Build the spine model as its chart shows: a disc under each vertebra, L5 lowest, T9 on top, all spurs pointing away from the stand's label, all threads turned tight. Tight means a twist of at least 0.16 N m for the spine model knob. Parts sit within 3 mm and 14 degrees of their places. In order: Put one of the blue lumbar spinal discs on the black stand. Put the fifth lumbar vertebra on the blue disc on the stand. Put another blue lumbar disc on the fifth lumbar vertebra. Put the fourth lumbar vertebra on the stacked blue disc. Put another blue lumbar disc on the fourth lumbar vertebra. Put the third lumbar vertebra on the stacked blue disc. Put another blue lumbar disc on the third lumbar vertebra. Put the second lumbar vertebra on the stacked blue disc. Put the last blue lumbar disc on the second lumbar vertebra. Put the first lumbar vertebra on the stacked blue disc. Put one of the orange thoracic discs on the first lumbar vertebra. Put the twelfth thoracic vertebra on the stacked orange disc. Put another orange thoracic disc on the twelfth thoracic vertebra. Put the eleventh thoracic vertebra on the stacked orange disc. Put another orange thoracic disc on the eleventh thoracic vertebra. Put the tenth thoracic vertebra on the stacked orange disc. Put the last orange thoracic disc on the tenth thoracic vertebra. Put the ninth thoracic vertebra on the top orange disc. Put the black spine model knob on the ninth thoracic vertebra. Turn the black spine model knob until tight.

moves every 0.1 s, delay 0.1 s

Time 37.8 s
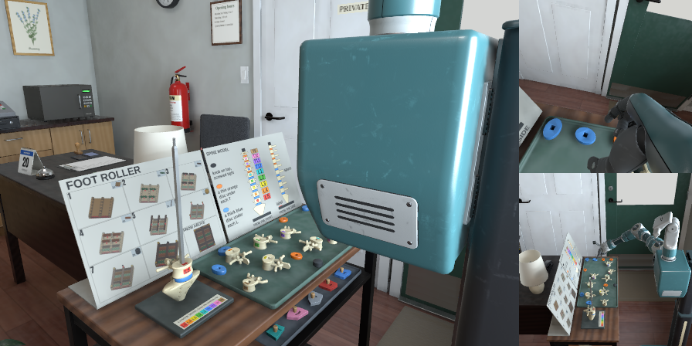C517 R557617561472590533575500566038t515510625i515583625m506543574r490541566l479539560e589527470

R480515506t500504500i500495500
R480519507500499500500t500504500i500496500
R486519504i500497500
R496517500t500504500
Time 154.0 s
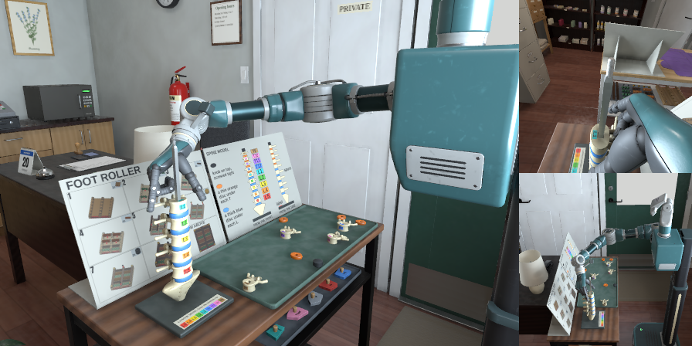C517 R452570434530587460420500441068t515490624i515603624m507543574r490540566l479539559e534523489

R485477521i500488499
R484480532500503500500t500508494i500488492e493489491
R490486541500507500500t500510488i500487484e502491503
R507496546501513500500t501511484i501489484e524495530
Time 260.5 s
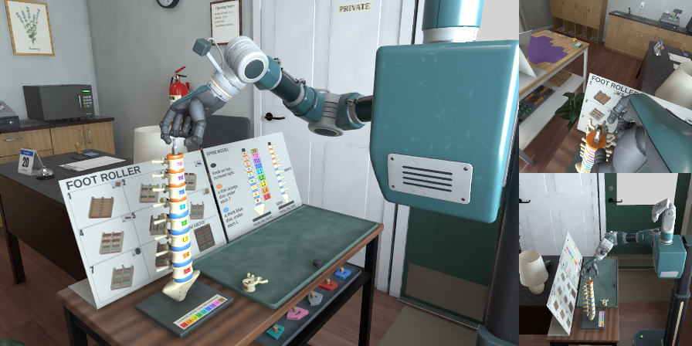C517 R454542435474590465419500558028t517518611i515579615m506544574r490539565l479538559e541532490

Rt500478505
Rt499489500i501507499
Rt499495499
hold
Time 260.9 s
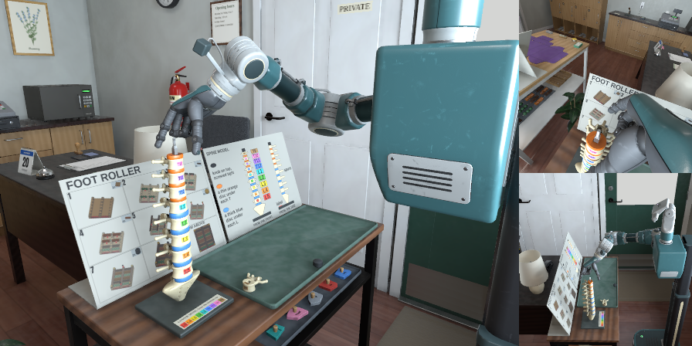C517 R454542435474590465419500558069t517490624i515605624m506544574r490540566l478539560e541532490

hold
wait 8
R505496505t500506502i500494502
R510493513t500512501i500487502
R520492525t500516501i500483501
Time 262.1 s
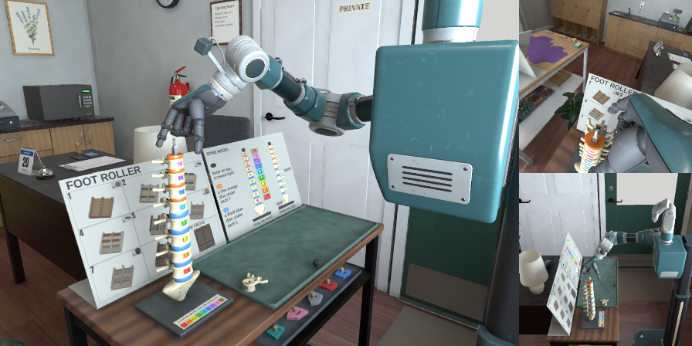C517 R456540437474590465419500558064t515493625i515600625m506544574r490540566l478539560e543532492

R528498532i500487500
R533518531500502500500t499510500i500490500
R534540525500503500500t500511500i500488500e550520517
R534555519500503499500t500514500i500488500
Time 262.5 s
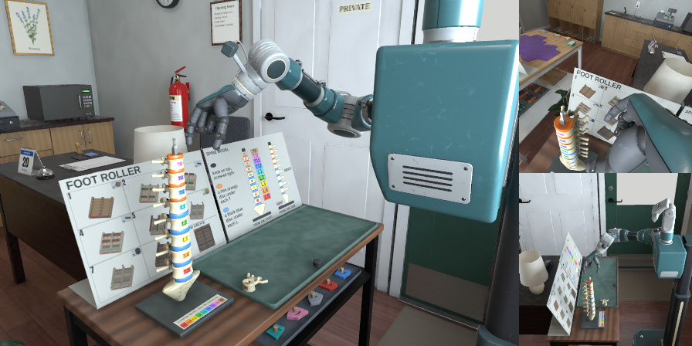C517 R468547449473590465420500560040t515508625i515583626m506544574r490540566l478539560e561537499

R533559516500504500500i500495500
R531561512500504500500t500502500i500496500
R529563508500504500500t500501500
R526565503500505499500i500497500e541524494
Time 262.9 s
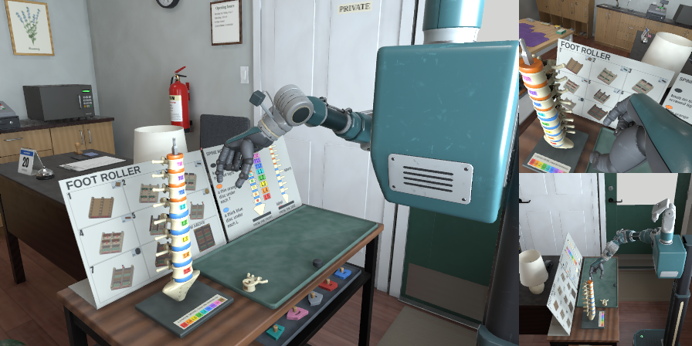C517 R480568454472590466423500564028t515517625i515576625m506544574r490540566l478539560e577545500

R524567498501505499500t500506499i500493499m500500499r500500499l501500498e536523492
R524566495501505500500t500501500i500499500m500500501r500500501l501500500
R526564494500505500500t500501500i500501500m500500501r500500501
R526558494500505500500m500500501r500500501l500500501
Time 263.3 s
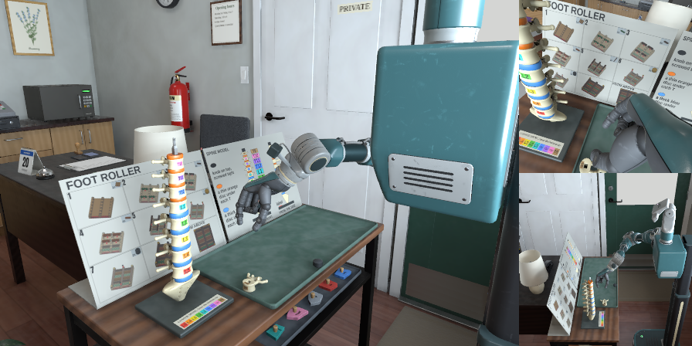C517 R490596454470590468427500569023t515520624i515572625m506544574r490540566l479539559e592556496

R523549494501504500500e524515488
R517536495501503500500
R510523496500502500500
R505511497
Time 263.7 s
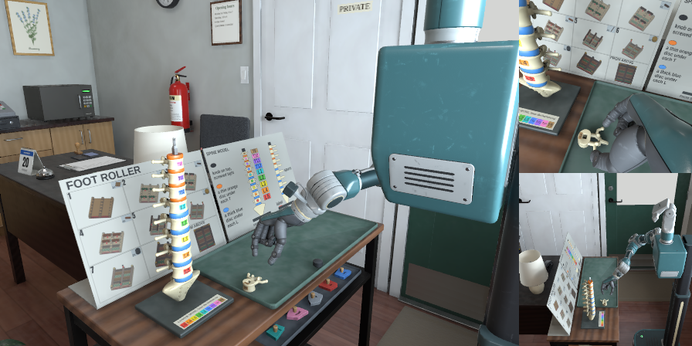C517 R499614451468590470431500572025t515519624i515574625m506544575r490540566l479539560e602563491

hold
R500500499
hold
R499500499
R494503497
R488508494
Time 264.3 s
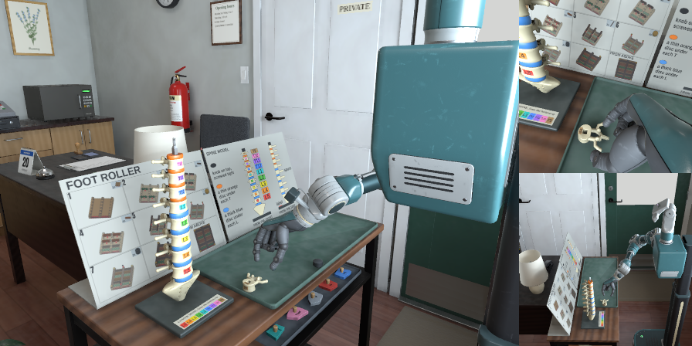C517 R499616451468590470431500573025t515519624i515574625m506544575r490540566l479539560e602564489

R481514491
R477517490
R482521492
R491522495e492509493
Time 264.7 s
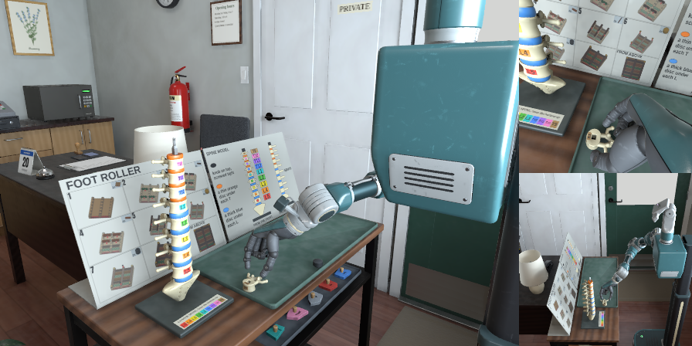C517 R492621449468590470431500573025t515519624i515574625m506544575r490540566l479539560e597569486

R498519498e498505495
R500513499e499503497
R500507499
hold
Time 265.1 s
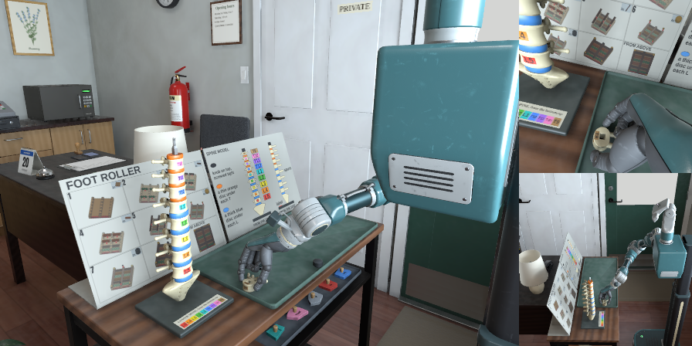C517 R490629448468590470431500573025t515519624i515574625m506544575r490540566l479539560e594572484

hold
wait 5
R500499500t500506500i500495500
hold
hold
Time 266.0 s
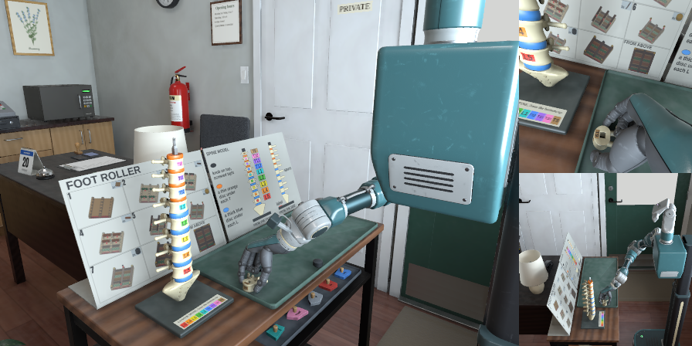C517 R490629448468590470431500573023t515520624i515573625m506544574r490540566l479539560e594572484

Rt500504500i500495500
Rt500504500i500495500
Rt499500500i500499500
Rt500505499i500495499m500500499r500500499l500500499
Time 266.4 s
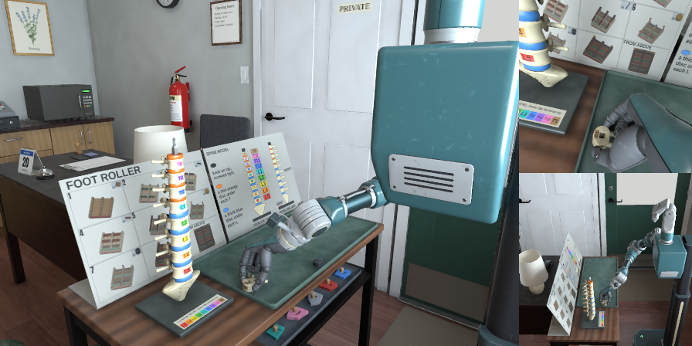C517 R490629448468590470431500573016t515525625i515569626m506544574r490540566l479539560e594572484

Rt501511497i501490497m500500497r500500497l500500497
Rt502515496i502486496
Rt501514496m500500497r500500497l501500497
R500496498t501515496i502486496m500500497r500500497l501501498
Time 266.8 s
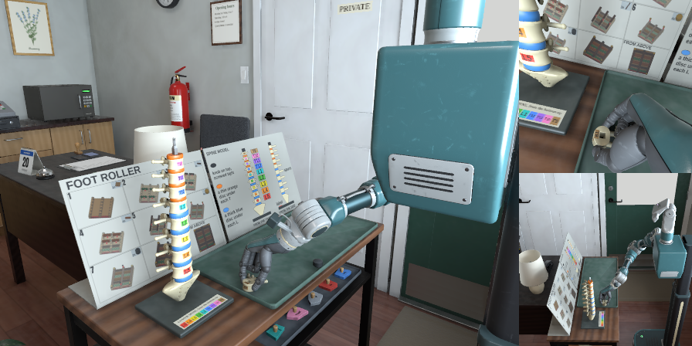C517 R490629448468590470431500573014t515526624i515568625m506544572r490540564l479539558e594572484

R500489498m500500497l501501498
R500478500m500500497r500500497l500500498
R499465504m500500497r500500497l500500498
R495456514e497479518
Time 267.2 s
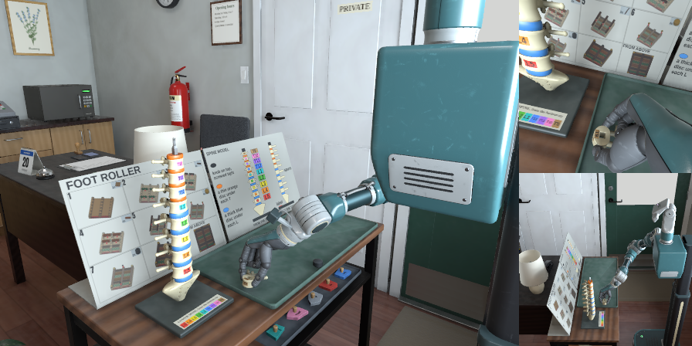C517 R490625448468590470431500573014t515527624i515567625m506544569r490540561l479540555e594571485

R490453531m500500497r500501497l500501498e497470523
R484450539500497500500e496463526
R480445535500491500500m500500497l500501498e494459525
R476440522500483500500m500501498r499501499e487458523
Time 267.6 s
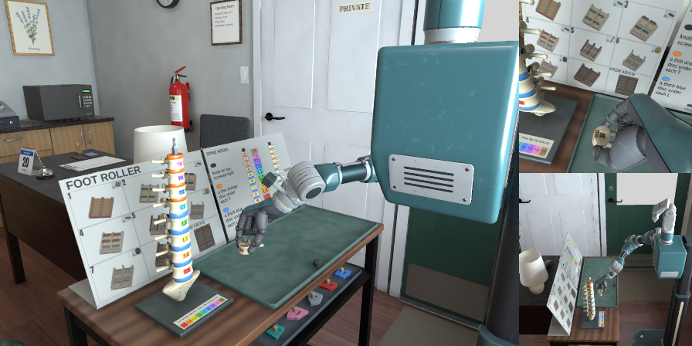C517 R486606459469590470431500572014t515527624i515567625m507544565r491541558l479541553e593560493

R473437506500476500500e480458520
R472435494500471500500
R471435489500468500500r500501499l500501499
R471435488500467500500
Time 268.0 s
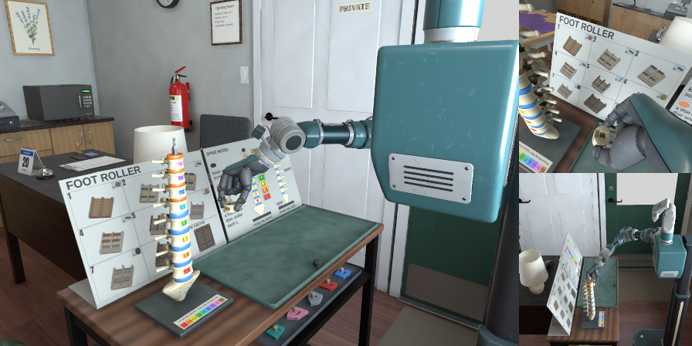C517 R476582464479590462412500548014t515527624i515567625m506545563r490542557l478541551e585544502

R472435487500467501500
R472434486499467501500
R472435485499467500500
R472439480500467500500
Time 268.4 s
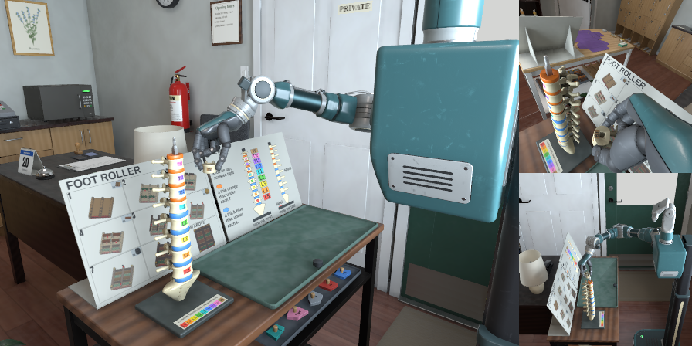C517 R465555461498590457400500504014t515527624i515567625m506545563r490542556l478542551e567531503

R471446473500467501500
R472458466500468501500
R474471460500470500500
R480485462500476500500
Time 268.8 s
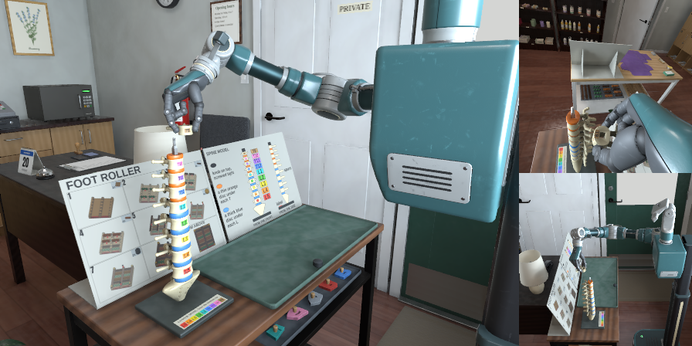C517 R452532450520590461411500454014t515527624i515567625m506545563r490542556l478542551e535518488

R487493471500484500500
R494498483501492501500
R498499493
hold
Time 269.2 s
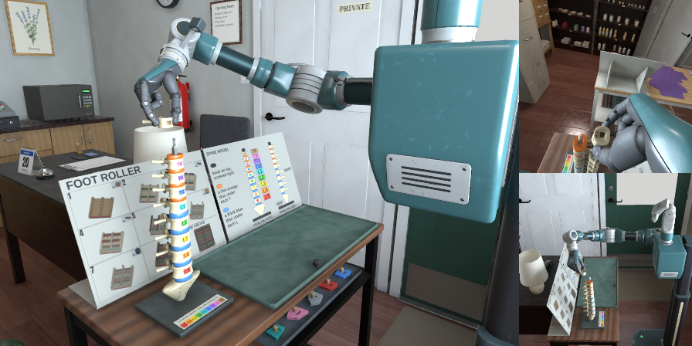C517 R447529440528590466423500437014t515527624i515567625m506545563r490542556l478542551e527515481

R500500499500500500500
hold
hold
R506500493499500499500e502499503
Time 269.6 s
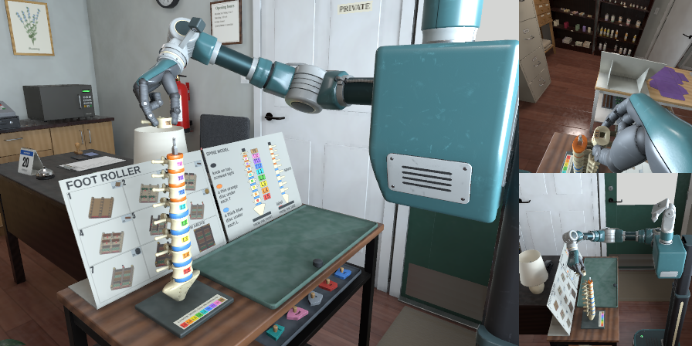C517 R446529440528590466423500436014t515527624i515567625m506545563r490542556l478542551e526515480

R511501488498500498500
R515502485498500498500
R514504485497500498500
R510505489498500498500
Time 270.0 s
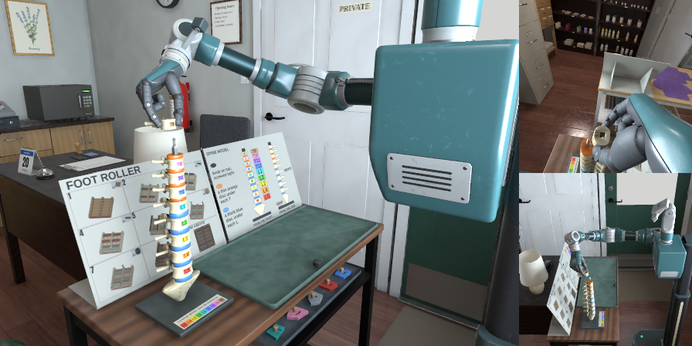C517 R450530437529589464423500436014t515527624i515567625m506545563r490542556l478542551e528516482

R504506494
R501508497
R500510498
R501512499
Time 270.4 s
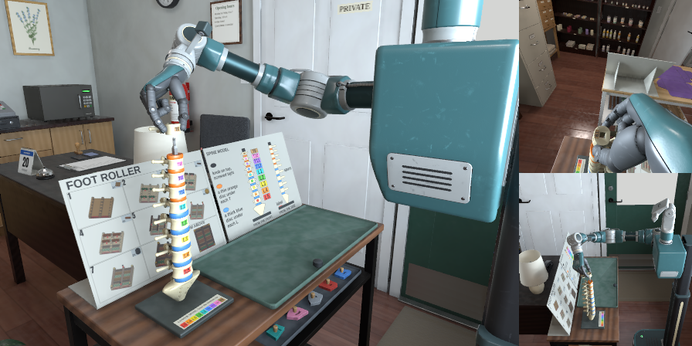C517 R452532434531588463423500436014t515527624i515567625m506545563r490542556l478542551e529519483

R501512499
R500512498
R500512498
R500511499
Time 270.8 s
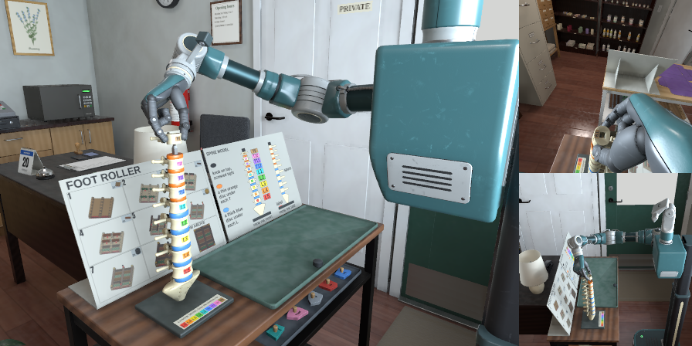C517 R452537434531588463423500436014t515527624i515567625m506545563r490542556l478542551e530523484

R500510499
R500507499
hold
hold
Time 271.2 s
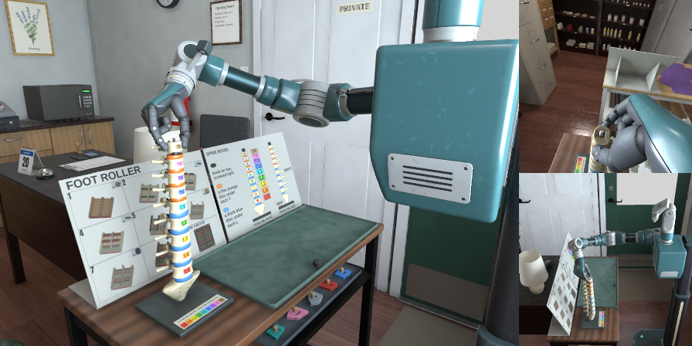C517 R452541433531588463423500436014t516527624i516567625m506545563r490542556l478542551e531525484

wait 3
Rt501511498i501489498r500501500
R500499500t500504499i500496499r500501500
Rt500499500i500501500r500499500
R499498500i500501500r500499500
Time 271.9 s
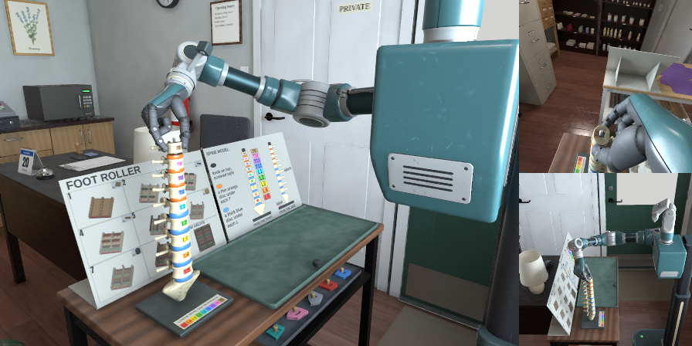C517 R452541433531588463423500436015t516527624i516568626m506545563r490543556l478542551e531525484

R498493501t499498500i500501500
R497488502t499497500i500502500
R496485503t499494500i500505500m500500502r500500501l500499501
R496486503t500493500i500506500m500499505r500499504l501497503
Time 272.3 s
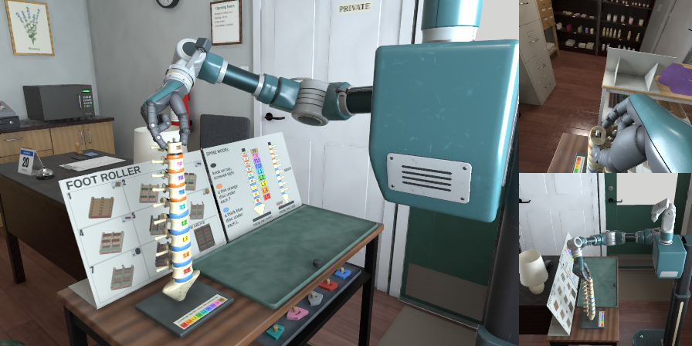C517 R451539435531588463423500436018t516524624i515570626m506545563r490542556l478542551e530523483

R498491501t500495500m500500506l500499504
R500497499t500497500m500500506r500499507l501498504
Rm500500506l500499506
hold
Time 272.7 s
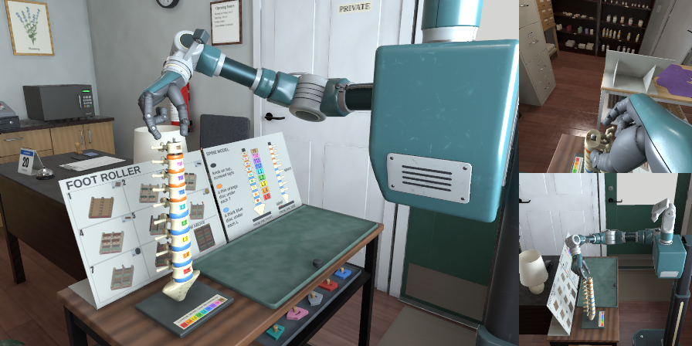C517 R450535436531588463423500436027t516518624i515576626m506544570r490541562l479540555e529521482

Rm500499503r500500502
Rr500500502
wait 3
Rt500499500i500502500m500500501
Rt499493501i501509501m499501511
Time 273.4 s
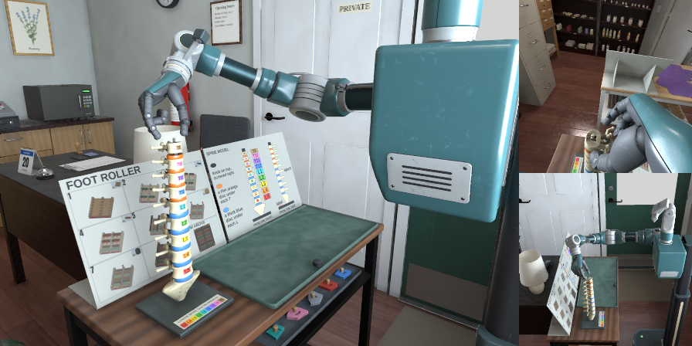C517 R450535436531588463423500436027t515518624i515576626m506543574r490540566l478539559e529521482

Rt499482501i504516501m498510532
Rt500477500i505524499m499538547
Rt500478498i506521498m501560538
Rt501486498i505513498m502546519
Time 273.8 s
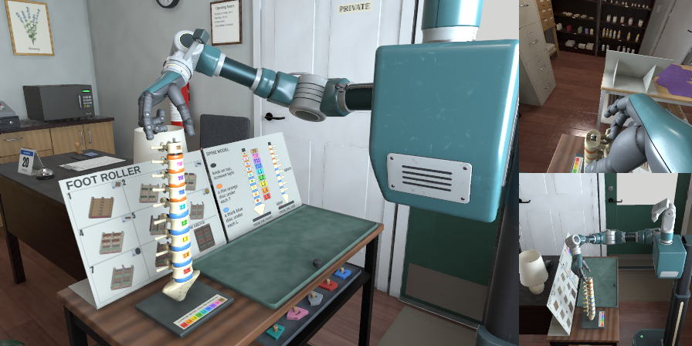C517 R450535436531588463423500436067t515498625i520597626m504563616r490540566l478539559e529521482

Rt500493498m501527502
Rm500511499
hold
R498498501t500505501i500495501m500492500
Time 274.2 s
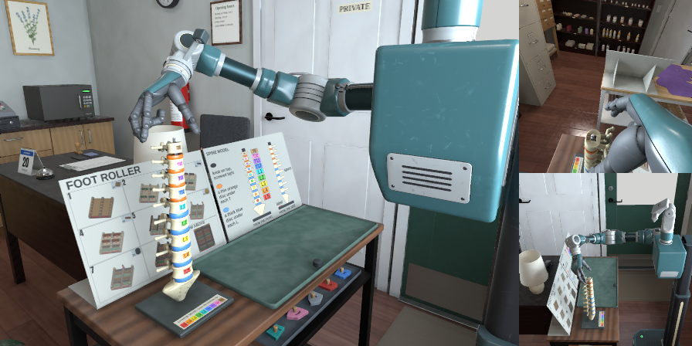C517 R450535436531588463423500436096t515488623i524606624m506604625r490540566l478539559e529521482

R493495507t500511501i500490501m500487500
R486490515t500515501i500488500m500487500
R481484523t500514500i500489499m500489500
R487485523501500501500t500513500i500489500m500488500
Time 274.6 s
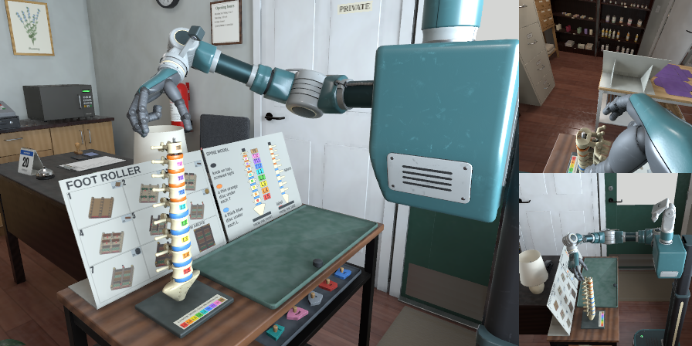C517 R446532441531587463423500436077t515501624i523594625m506592625r490540566l478539559e526518480

R503490514502500502500t500514500i500487500m500488500
R512496506t500514500i500486500m500488500e509499512
Rt500511500i500488500m500490500
Rt500501500i500499500m500499500
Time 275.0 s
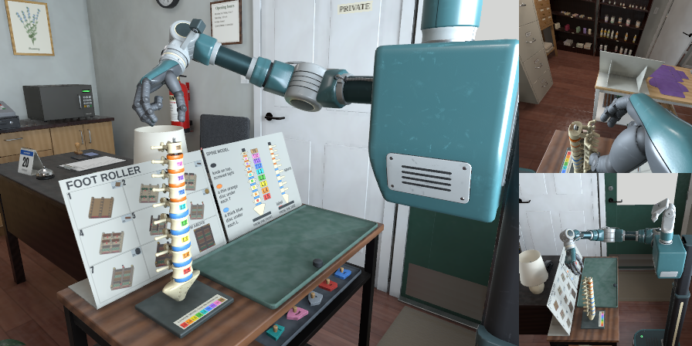C517 R447529447529589464423500436046t515517624i523578625m506577625r490540566l478539559e526514480

Rt500505499i500498500m500497499r500500498l501500499
Rt500501500i500497500m500498500r500500501l501500500
Rt500503500r500500501
Rt500503500i500498500r500500501
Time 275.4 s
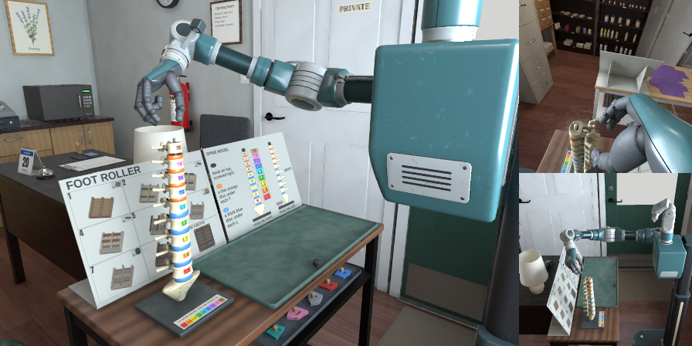C517 R447529447530589464423500436037t515521624i523574625m506573625r490540565l479539559e527514481

R502499499t500501500i500499500
Rt500503500i500498500m500498500
Rt500507499i500495499m500496499r500500497l500500498
Rt500499500i501500500m501500500r499500500l500500501
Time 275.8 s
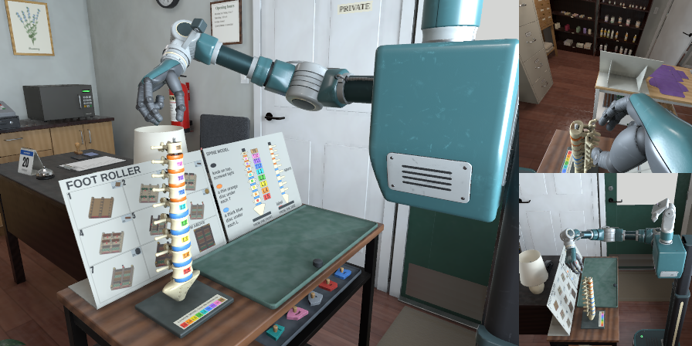C517 R447529447530589464423500436031t515524624i523570625m506571625r490540565l479539559e527514481

Ri500501500r500500501l500500501
Ri500503501m500502501
R500495498
R500487498e498487498
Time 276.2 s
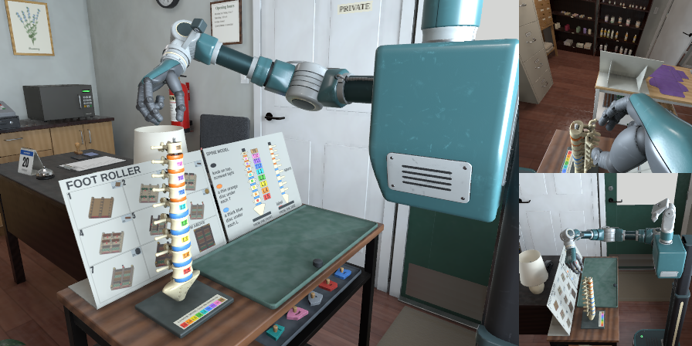C517 R447529447530589464423500436035t515522624i524572625m506572625r490540566l479539560e527514481

R501478498e498478499
R501473498e499473499
R501472498e498473498
R500473498e497474497
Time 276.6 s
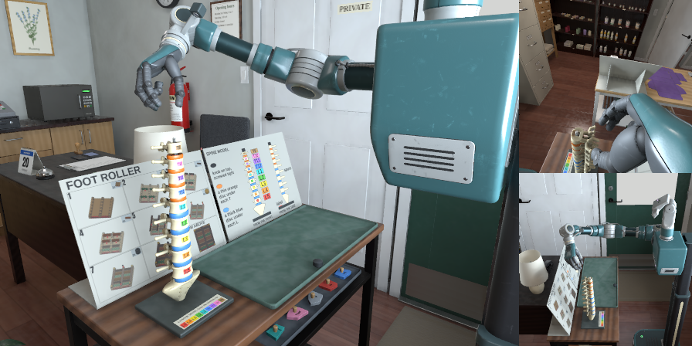C517 R447519447530589464423500436035t515522624i524572626m506572625r490540566l479539560e527506481

R500476498e498475498
R501478498e498477499
R501481499e500479500
R501489499e498487499
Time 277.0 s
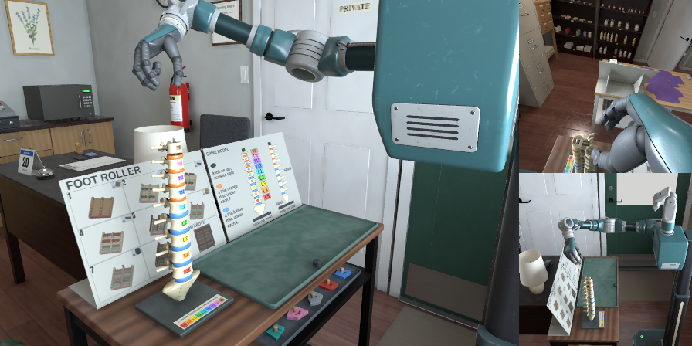C517 R447509447530589464423500436035t515522624i524572626m506572625r490540566l479539560e527494481

Re499496499
hold
hold
hold
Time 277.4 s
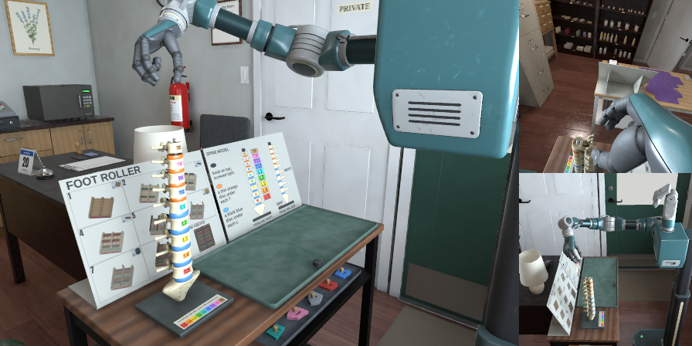C517 R447508447530589464423500436035t515522624i524572626m506572625r490540566l479539560e527493481

R502500498
R506505500501500500500
R512513502501500501500
R521523507502500502500
R529533511503499503500
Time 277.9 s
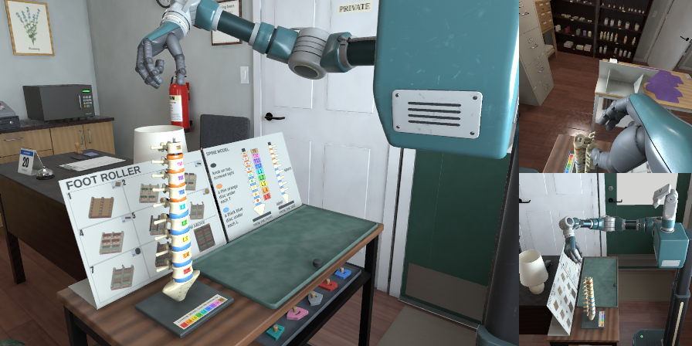C517 R449511448529589465423500436035t515522624i524572626m506572625r490540566l479539560e529495483

R537542514504499503500e539528529
R541547515504499503500
R543549516504499503500
R542550516504499504500
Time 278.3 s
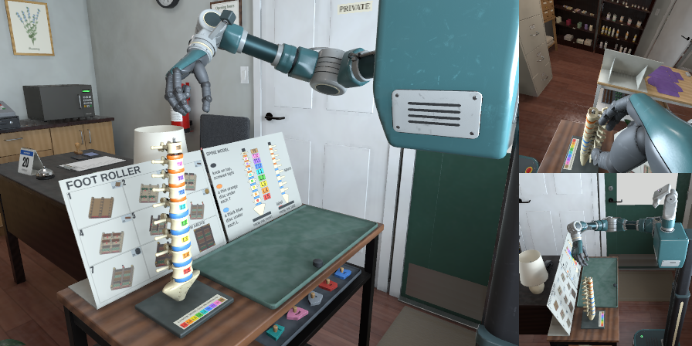C517 R463527453526592470424500435035t515522624i524572626m506572625r490540566l479539560e545507494

R541550516504499504500
R541550516505499504500
R541550516505499504500e551519510
R541551516505499504500e551514508
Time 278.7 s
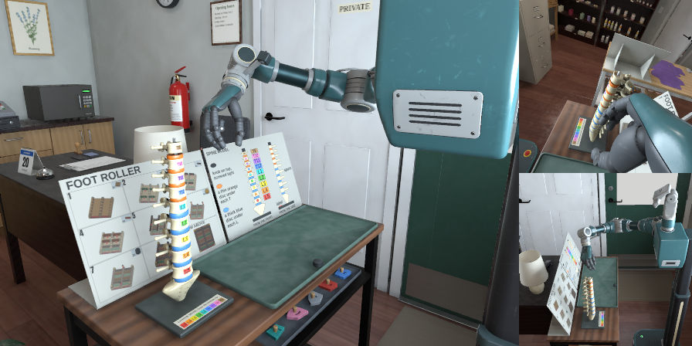C517 R483550461520595477425500434035t515522624i524572626m506572625r490540566l479539560e571520501

R540552517505499504500
R539552517505499505500
R538552517505499505500
R539552517506499505500
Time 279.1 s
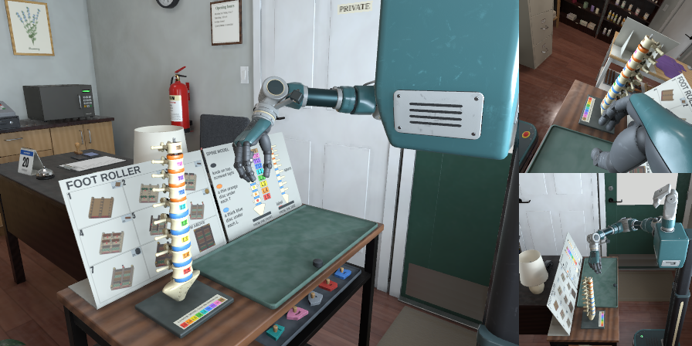C517 R497569467515597483426500433035t515522624i524572626m506572625r490540566l479539560e587524501

R539553517506499505500
R539552517506499505500
R539552517506499505500
R539551516506499506500e533498493
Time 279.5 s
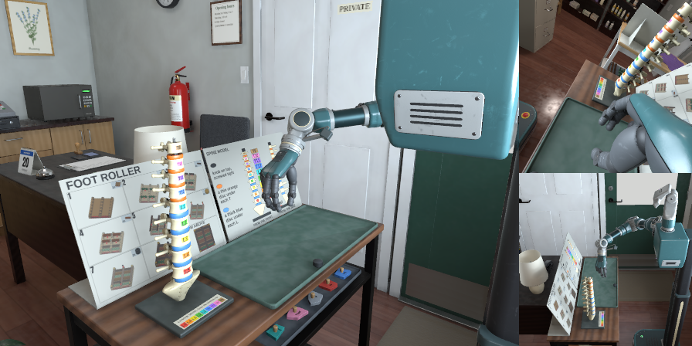C517 R513591474508599491427500432035t515522624i524572626m506572625r490540566l479539560e604527498

R536547514505500505500
R530540513504500504500
R522529509503500503500
R514518505503499502500
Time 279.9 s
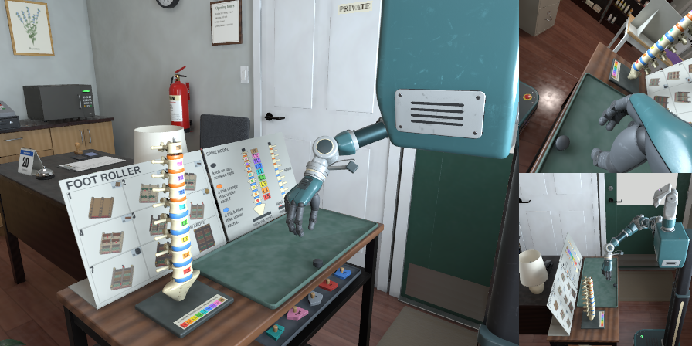C517 R529612481501600498428500431035t515522624i524572626m506572625r490540566l479539560e617527495

R507508501
hold
hold
hold
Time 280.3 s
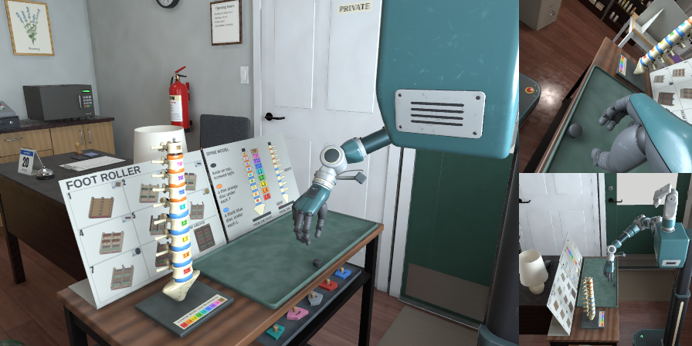C517 R532615482500600500428500431035t515522624i524572626m506572625r490540566l479539560e618528494

hold
hold
R499499499
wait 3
R503504494
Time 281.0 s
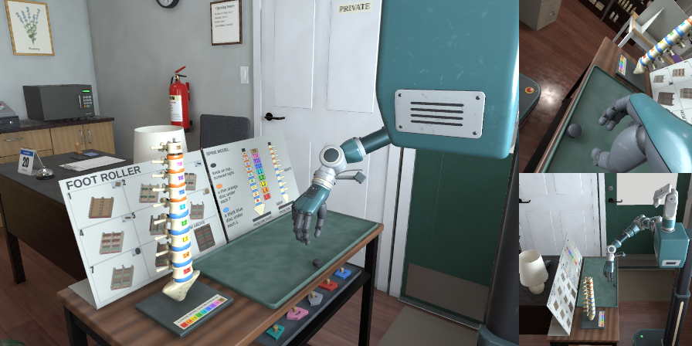C517 R531615482500600500428500431035t515522624i524572626m506572625r490540566l479539560e618528494

R506509488
R511515482
R513518480
R510521485
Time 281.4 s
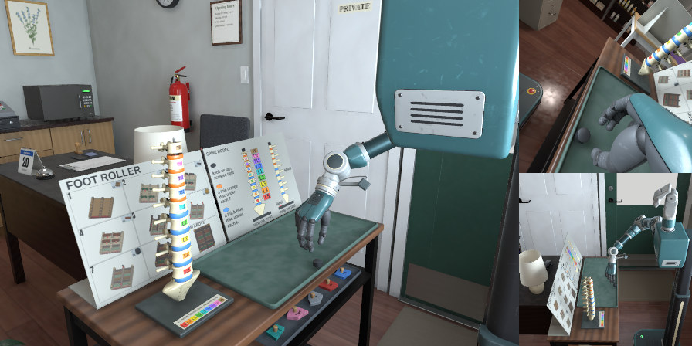C517 R535620476500600500428500431035t515522624i524572626m506572625r490540566l479539560e619529493

R505522491
R501519497
R500513498
R500506499
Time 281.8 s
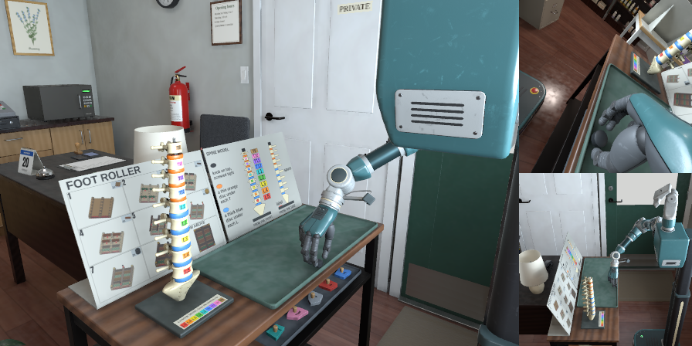C517 R536628474500600500428500431035t515522624i524572626m506572625r490540566l479539560e618533491

hold
hold
hold
Rt500504501i500494500m500495500
hold
